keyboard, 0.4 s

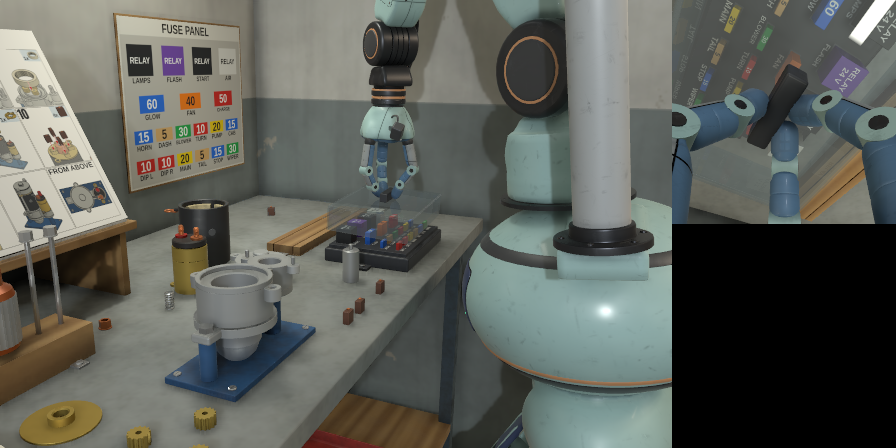R 89 216 1062, -1 100 1, -91 -1 41, 12, tips 0 -19 147, 10 6 144, -9 6 146. Base. Camera 329, 0 26 97, 100 0 0

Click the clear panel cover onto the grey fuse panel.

> f5 x12
